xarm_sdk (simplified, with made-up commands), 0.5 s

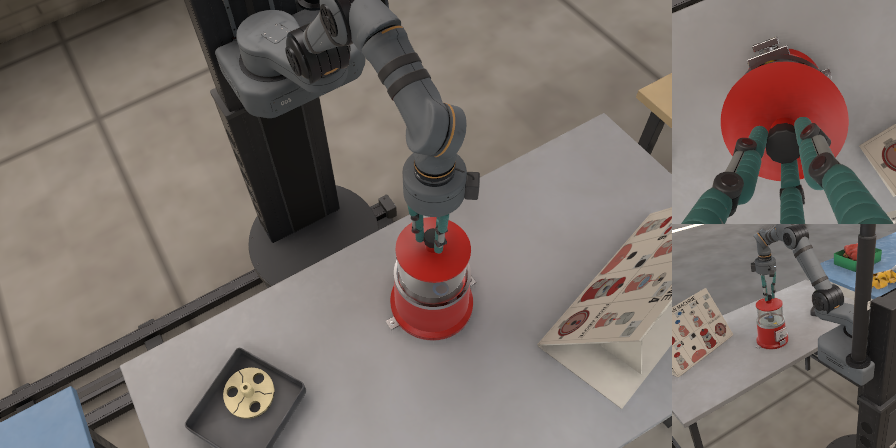R 620 52 270, 0 0 -100, -40 92 1, 31. Base. Camera 1151 -307 1305, -52 18 -83, 47 87 -11
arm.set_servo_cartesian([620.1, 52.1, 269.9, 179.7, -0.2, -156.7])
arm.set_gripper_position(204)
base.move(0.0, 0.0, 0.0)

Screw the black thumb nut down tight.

arm.set_servo_cartesian([619.9, 52.2, 269.9, 180.0, -0.6, -215.2])
arm.set_gripper_position(125)
